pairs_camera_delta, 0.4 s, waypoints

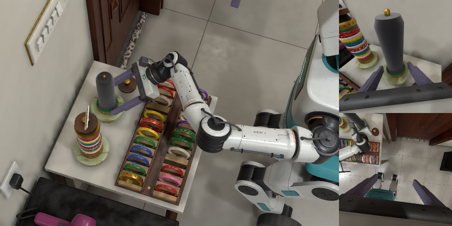R 216 -378 1484, -6 46 89, 33 -83 45, 128. L -192 -47 1666, -82 42 39, -27 -88 39, 87. Base. Camera 1531, 6 -46 -89

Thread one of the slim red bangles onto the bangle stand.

R: position x=+0 y=+0 z=+0 | L: position x=+42 y=-23 z=-21 rotation rx=+14.1 ry=+9.1 rz=-15.5 | base forward=+0 left=+0 turn_left=+0.0
